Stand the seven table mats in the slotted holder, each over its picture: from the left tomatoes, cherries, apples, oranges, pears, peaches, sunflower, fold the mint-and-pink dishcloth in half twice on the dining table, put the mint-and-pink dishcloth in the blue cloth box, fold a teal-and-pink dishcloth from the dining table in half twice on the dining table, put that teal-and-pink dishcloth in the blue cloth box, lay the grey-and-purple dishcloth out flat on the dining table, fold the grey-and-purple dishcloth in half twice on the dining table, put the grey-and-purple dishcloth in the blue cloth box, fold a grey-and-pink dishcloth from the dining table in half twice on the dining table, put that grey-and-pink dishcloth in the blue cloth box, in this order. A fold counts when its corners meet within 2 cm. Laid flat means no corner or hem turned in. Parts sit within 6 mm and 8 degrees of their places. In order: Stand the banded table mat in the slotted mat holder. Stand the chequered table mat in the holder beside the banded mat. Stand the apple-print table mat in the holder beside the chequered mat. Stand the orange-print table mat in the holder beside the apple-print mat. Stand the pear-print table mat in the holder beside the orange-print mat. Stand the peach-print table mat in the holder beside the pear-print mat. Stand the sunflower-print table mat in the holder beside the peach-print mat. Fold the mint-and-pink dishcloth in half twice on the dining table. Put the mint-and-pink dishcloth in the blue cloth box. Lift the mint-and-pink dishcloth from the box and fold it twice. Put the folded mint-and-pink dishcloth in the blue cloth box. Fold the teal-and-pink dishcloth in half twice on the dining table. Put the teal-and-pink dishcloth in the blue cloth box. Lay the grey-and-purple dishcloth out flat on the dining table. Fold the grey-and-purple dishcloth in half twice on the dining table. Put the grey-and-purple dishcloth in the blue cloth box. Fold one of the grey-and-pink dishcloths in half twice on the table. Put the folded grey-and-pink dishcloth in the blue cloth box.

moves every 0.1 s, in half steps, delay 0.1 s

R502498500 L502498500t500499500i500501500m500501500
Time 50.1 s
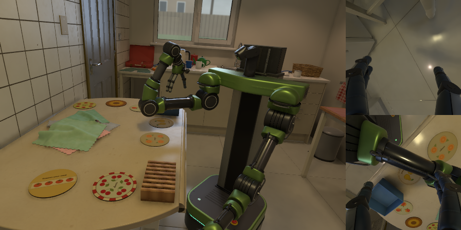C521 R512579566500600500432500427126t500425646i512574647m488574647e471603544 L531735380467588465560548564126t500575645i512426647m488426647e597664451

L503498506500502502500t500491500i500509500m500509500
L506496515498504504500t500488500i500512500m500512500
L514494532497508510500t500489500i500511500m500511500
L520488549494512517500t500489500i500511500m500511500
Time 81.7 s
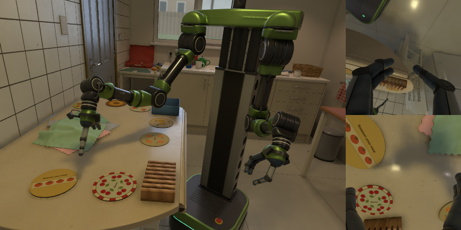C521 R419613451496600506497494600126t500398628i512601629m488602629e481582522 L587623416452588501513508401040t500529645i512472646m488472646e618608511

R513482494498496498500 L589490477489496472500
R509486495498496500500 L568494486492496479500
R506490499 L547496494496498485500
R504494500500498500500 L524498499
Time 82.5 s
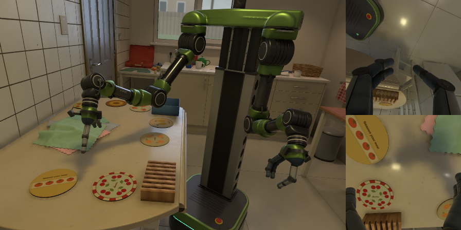C521 R420611449496600505494495600126t500398628i512601629m488602629e481581521 L602621412466594495515500401040t500529645i512472646m488472646e617608509

hold
hold
L502498502
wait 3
R504500498498500498500
R511502491495502495500
R520504482489502491500
R532506472484504486500
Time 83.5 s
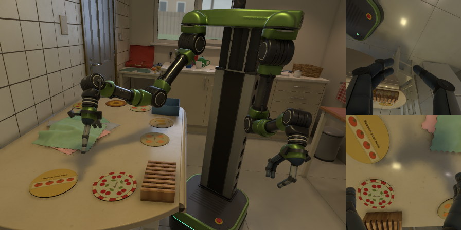C521 R422611448499600503495497600126t500398628i512601629m488602629e481582521 L602621412466594495515500401040t500529645i512472646m488472646e617608509

R541506461478506481500
R552506452475508477500
R561504443469510470500
R570498438466512464500
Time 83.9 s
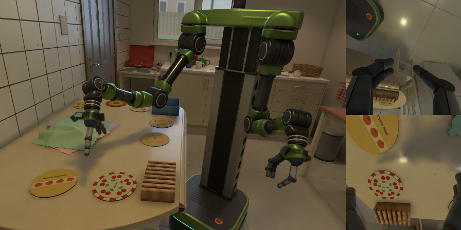C521 R430613440511599489499512599126t500398628i512601629m488602629e483584522 L602621412466594495515500401040t500529645i512472646m488472646e617608509

R577492433463514455500
R583482432460514449500
R589472430457518440500
R589460432456520432500
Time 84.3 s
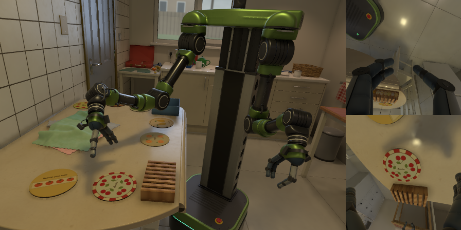C521 R444610427536586465514532594126t500398628i512601629m488602629e486586524 L602621412466594495515500401040t500529645i512472646m488472646e617608509

R586446436455522424500
R577434443456524416500
R565422449457524408500
R547414459458526400500
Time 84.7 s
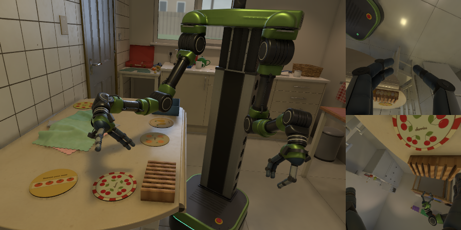C521 R459599415562550440544541580126t500398628i512601629m488602629e490590526 L602621412466594495515500401040t500529645i512472646m488472646e617608509

R523408473459526392500
R500410486460528384500
R474418499462526379500
R446432510463526371500
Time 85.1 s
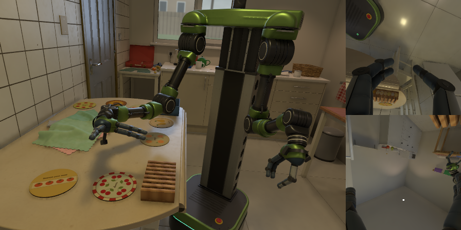C521 R460582411565489424576517563126t500398628i512601629m488602629e495594529 L602621412466594495515500401040t500529645i512472646m488472646e617608509

R423448519464526365500
R407462521464524353500
R410470513463520342500
R430476497463514338500
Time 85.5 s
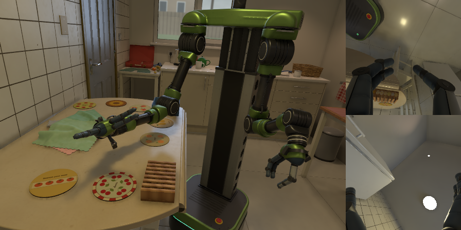C521 R445573414519435427575461554126t500398628i512601629m488602629e501597532 L602621412466594495515500401040t500529645i512472646m488472646e617608509

R458486483463508344500
R485502476466504353500
R505522476467504359500
R517546480471508361500
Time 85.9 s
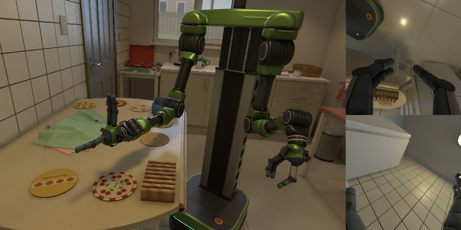C521 R438573410453434442523427565126t500398628i512601629m488602629e509599531 L602621412466594495515500401040t500529645i512472646m488472646e617608509

R514572488473514362500
R503596494476520362500
R488614503481526361500
R474624511487532359500
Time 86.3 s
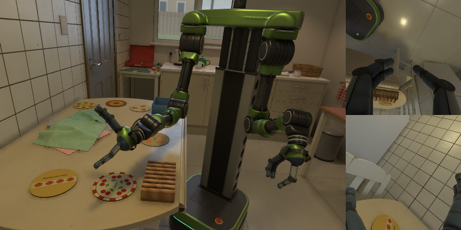C521 R438589409411484457474441576126t500398628i512601629m488602629e513598527 L602621412466594495515500401040t500529645i512472646m488472646e617608509

R471626521493538362500
R474614529496542367500
R486594535501542375500
R497570538504540384500
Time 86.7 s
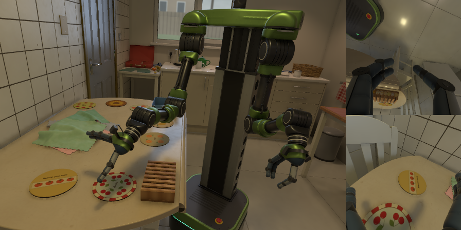C521 R433611413419554477458474587126t500398628i512601629m488602629e506592519 L602621412466594495515500401040t500529645i512472646m488472646e617608509

R510544537507534394500
R518522536507530406500
R522504535508526418500
R524492533509522429500
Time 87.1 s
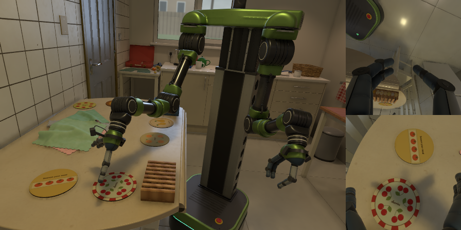C521 R437619420459591492466493594126t500398628i512601629m488602629e497585514 L602621412466594495515500401040t500529645i512472646m488472646e617608509

R522482531507518438500
R521478527508514449500
R517476522507510459500
R514478518506508468500
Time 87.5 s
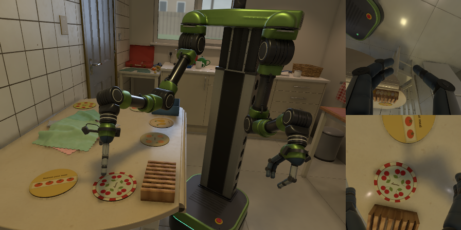C521 R442615425493600499474499597126t500398628i512601629m488602629e490580512 L602621412466594495515500401040t500529645i512472646m488472646e617608509

R508484513505506478500
R505490509
hold
hold
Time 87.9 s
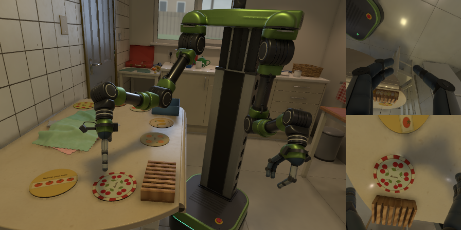C521 R443614426500600501476499597126t500398628i512601629m488602629e488578511 L602621412466594495515500401040t500529645i512472646m488472646e617608509

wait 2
B506501496
B517503490
B529506482
B539507476
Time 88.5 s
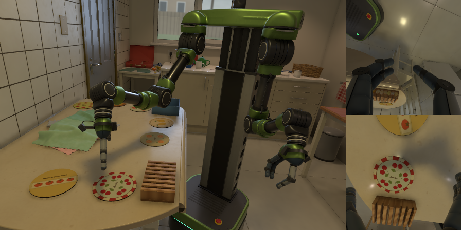C521 R439613426500600500478500598126t500398628i512601629m488602629e484578508 L598621409466594495513500401040t500529645i512472646m488472646e613608502

B547509471
B552509467
B554510465
B553509466
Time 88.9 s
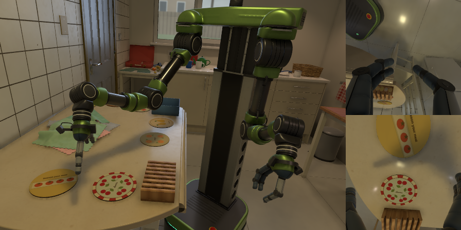C521 R416614419500600501488499599126t500398628i512601629m488602629e471578498 L572621386466594499503500400040t500529645i512472646m488472646e599608481

B549509469
B543507473
B534506479
B523504486
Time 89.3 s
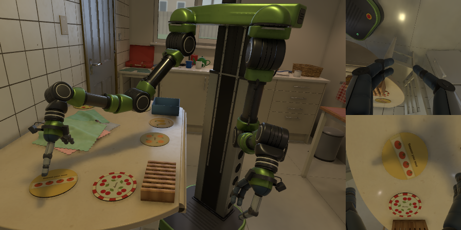C521 R399614416500600501495499600126t500398628i512601629m488602629e459578491 L552621372466594502496500400040t500529645i512472646m488472646e585608464

B511503493
hold
hold
hold
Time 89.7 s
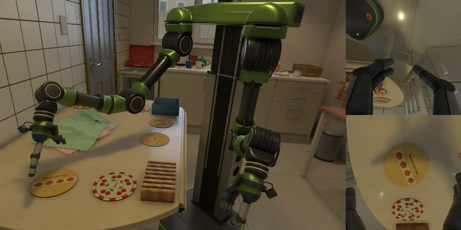C521 R395614416500600500497500600126t500398628i512601629m488602629e457579490 L548621369466594502494500400040t500529645i512472646m488472646e583608461

hold
hold
hold
hold
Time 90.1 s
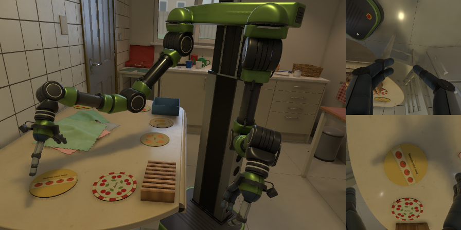C521 R395614416500600501497499600126t500398628i512601629m488602629e457578490 L547621369466594502494500400040t500529645i512472646m488472646e583608461

hold
hold
hold
R500508502t500503502i500497502m500497502
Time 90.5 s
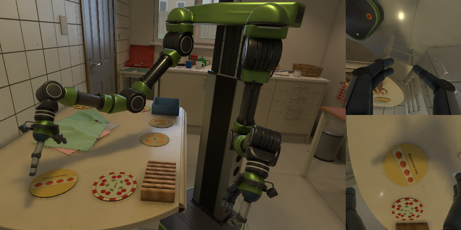C521 R395614416500600501497499600126t500398628i512601629m488602629e457578490 L548621369466594502494500400040t500529645i512472646m488472646e583608461

R499520506i500498502m500498502
R501542510t500511508i500491506m500492506
R500560514t500502502i500498502m500499501
R500574514t500510507i500492505m500493505
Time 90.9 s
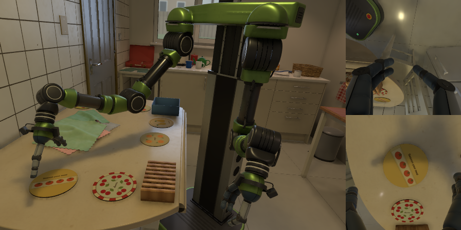C521 R395620417500600501497499600126t500406633i512595634m488597633e458580491 L548621369466594502494500400040t500529645i512472646m488472646e583608461

R498578514498502500500t500496497i500502498m500500499
R499580510
R499576506
R502562502
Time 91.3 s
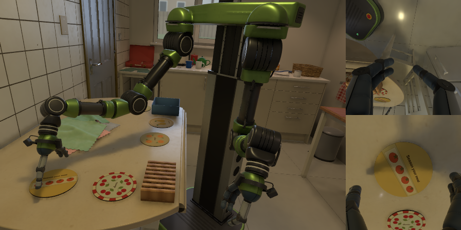C521 R394632419501600500498500600126t500403631i512596633m488596633e459582493 L547621369466594502494500400040t500529645i512472646m488472646e583608461

R502544502m500501499
R502522502
hold
hold
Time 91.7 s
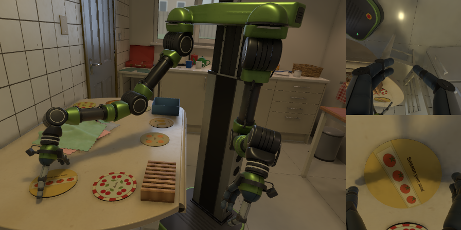C521 R394640419501600500498500600126t500402630i512597632m488597632e459582494 L547621369466594502494500400040t500529645i512472646m488472646e583608461

hold
R502504502
R502508500502500502500
R502510500
R502506500
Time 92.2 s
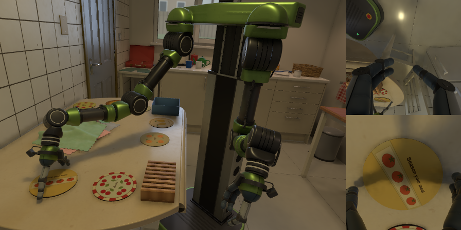C521 R394641419500600500498500600126t500402630i512597632m488597632e459583493 L547621369466594502494500400040t500529645i512472646m488472646e583608461

hold
hold
R502500502
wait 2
Rt500508505i500491506m500491506
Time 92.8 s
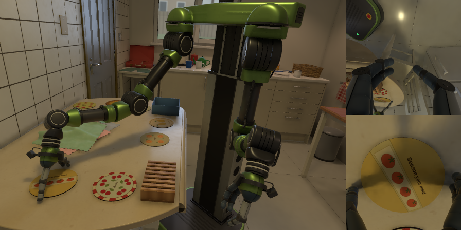C521 R394641419499600501498499600126t500402630i512597632m488597632e459583493 L547621369466594502494500400040t500529645i512472646m488472646e583608461

Rt500512508i500487508m500487508
Rt500511508i500488508m500488508
Rt500502501i500498501m500498501
Rt500505502i500496502m500496502
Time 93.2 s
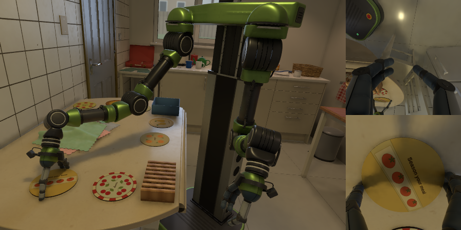C521 R394641419499600501498499600126t500411636i512588638m488588638e459582493 L548621369466594502494500400040t500529645i512472646m488472646e583608461

Rt500505502
Ri500495503m500495503
Rt500505503
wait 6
R502500502
R502498502
R502494502
R502490502
R502486502
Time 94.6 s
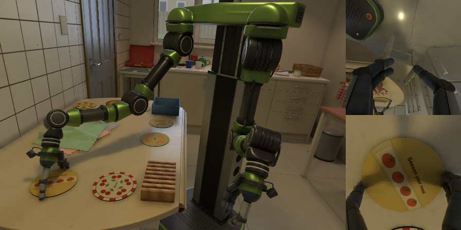C521 R394641419500600501498499600126t500412637i512587639m488587639e459583493 L547621369466594502494500400040t500529645i512472646m488472646e583608461

R502482502m500497501
R500484502t500503502i500497501m500497501
R500484500t500503502i500497501m500498501
Rm500498501
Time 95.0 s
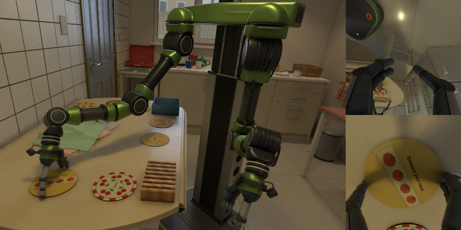C521 R394638419499600501498499600126t500416639i512582641m488583641e459583493 L547621369466594502494500400040t500529645i512472646m488472646e583608461

Rt500498500i500500501m500501501
Rt500498499i500502499m500502499
R502498502t500504502i500497502m500497502
Rt500501501i500501500m500498501
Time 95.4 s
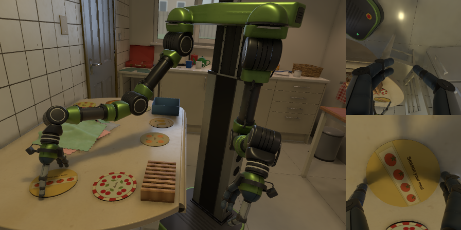C521 R394637419499600501498499600126t500416640i512582641m488583641e459583493 L547621369466594502494500400040t500529645i512472646m488472646e583608461

Rt500505503i500497502m500495503
Rt500499500i500501500m500501500
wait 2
R500498504 B500500501
R495498507500502500500 B499500503
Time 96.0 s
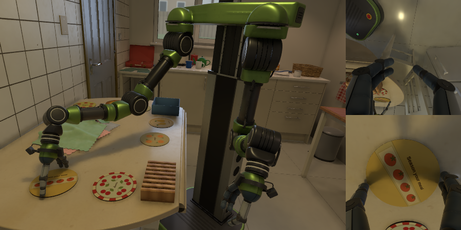C521 R394637419499600501498499600126t500417641i512582642m488582642e459583493 L547621369466594502494500400040t500529645i512472646m488472646e583608461

R491498511 B498499505
R488498515500504500500 B497499507
R484498518500504500500 B496498509
R479498522500506500500 B495498511
